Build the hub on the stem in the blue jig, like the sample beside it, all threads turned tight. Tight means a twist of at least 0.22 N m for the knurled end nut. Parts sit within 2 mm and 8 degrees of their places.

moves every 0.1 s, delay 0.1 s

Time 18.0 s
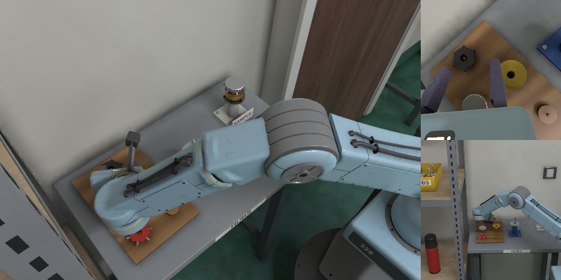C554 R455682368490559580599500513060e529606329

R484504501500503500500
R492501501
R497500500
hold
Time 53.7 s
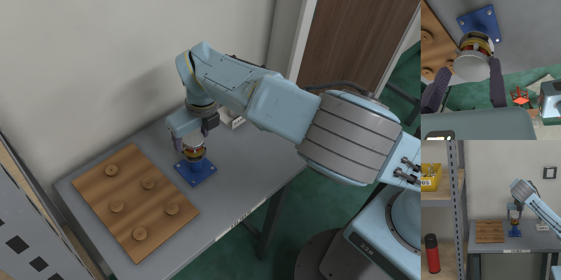C554 R497671382500600500580500560060e541590320

R494500509500457500500
R490500508500449500500
R487500505500446500500
R486500502500444500500
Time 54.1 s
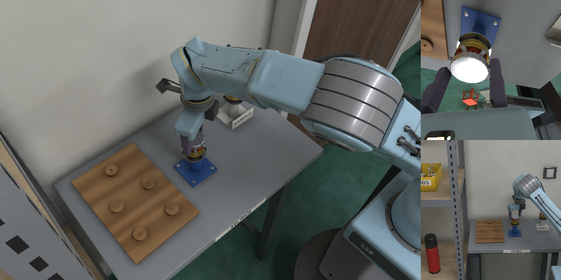C554 R493671386500600500526500597060e543586329

R486500499500444500500
R487499496500445500500
R488500493500444500500
R489500491500444500500
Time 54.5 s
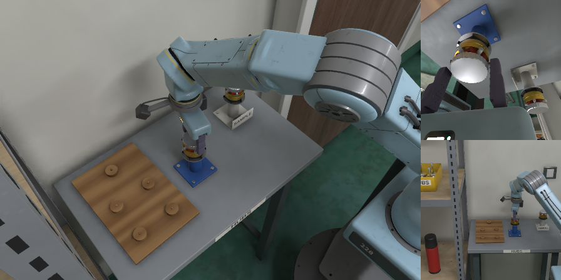C554 R487671385500600500444500583060e545583339

R491500489500444500500
R495500487500445500500
R498500486500445500500
R500500486500445500500
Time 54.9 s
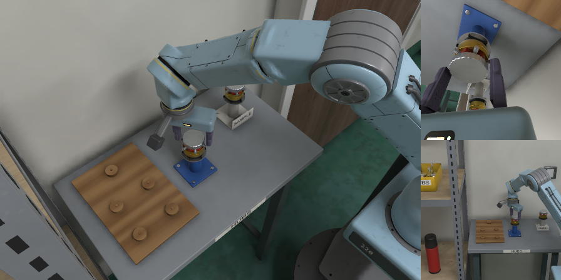C554 R484671380500600500401500513060e547581345

R503500486500444500500
R506499488500444501500e512490514
R509499489500444500500e513490515
R511500491501444500500
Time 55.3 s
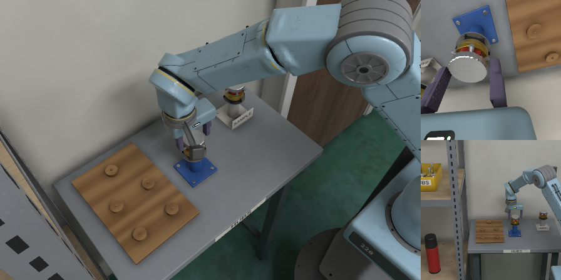C554 R486671374500600500426500433060e551577350

R512501493501445500500
R514500496500444500500
R514500499500444500500
R514500502500445500500
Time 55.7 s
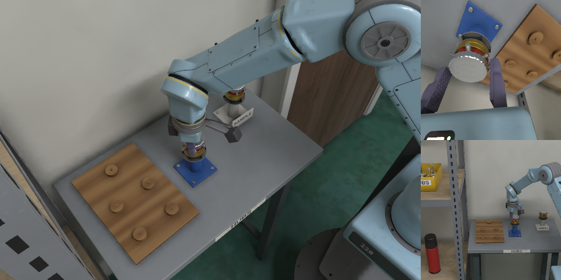C554 R491671371500600500501500400060e556574356

R513500505500444500500
R512500508500444500500
R510500510500446500500
R508500511500447500500
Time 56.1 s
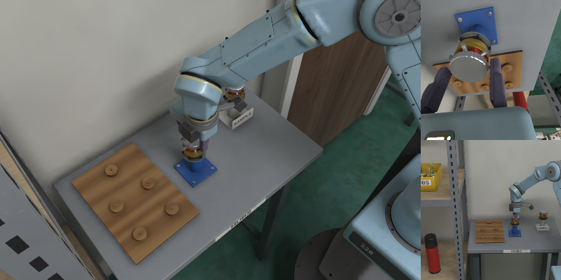C554 R497671374500600500576500435060e562572364

R505500512500447500500
R502500513500447500500e507505524
R500500513500449500500e505507524
R497500513500449500500
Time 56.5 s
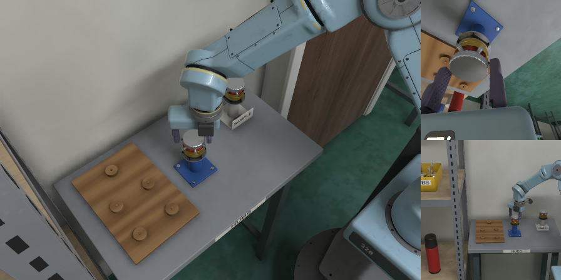C554 R499671379500600500600500510060e565572373

R494500511500449500500
R492501508500454500500
R492500504500466500500
R494500501500478500500
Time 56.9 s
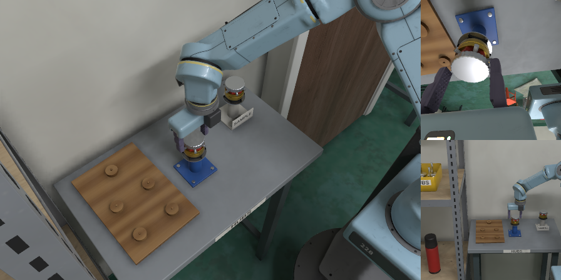C554 R496671383500600500569500572060e565576382

R497500501500489500500
R499501500500497500460
R500500499500500500460
R500500499500501500460
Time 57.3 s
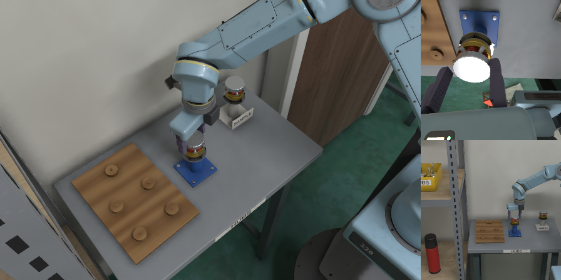C554 R495671383500600500557500582053e565578383

R500500500500501500490
R500500500500500500490
R500500500500500500490
R501500500500504500500
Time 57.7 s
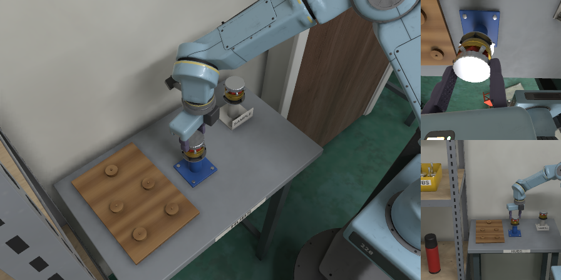C554 R495671383500600500558500582049e565578383

R502500499500512500500
R503500497500523500500
R505500494500536500500
R505500492500546500500
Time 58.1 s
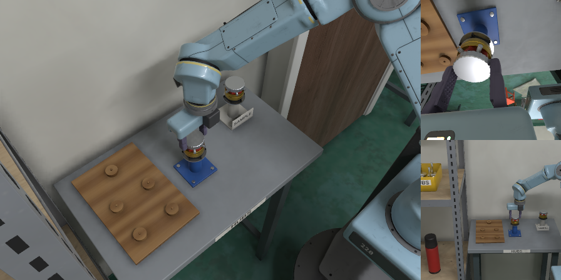C554 R496671382500600500577500564049e565577382

R504500490500550500500
R502500489500552500500
R500500489500552500500
R497500489500553500500e495497483
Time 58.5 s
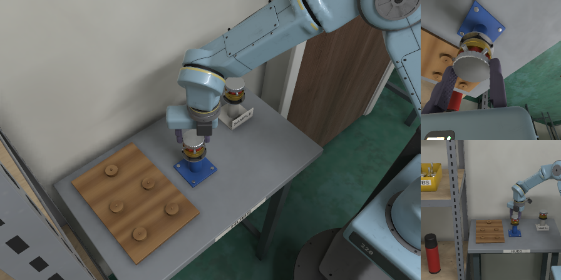C554 R497671378500600500600500493049e564573373

R495500489500553500500
R493500491500553500500
R491500492499554500500
R490500494499555500500
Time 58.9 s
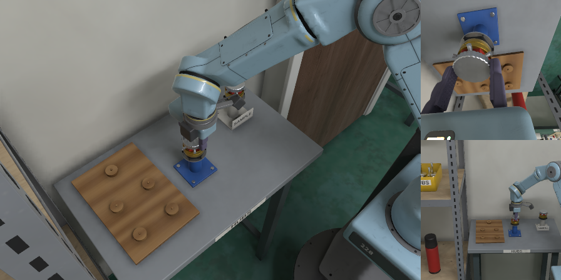C554 R495671374500600500563500423049e561572365

R489500496500555500500
R488500498500555500500
R488500501500554500500
R489500503499553501500
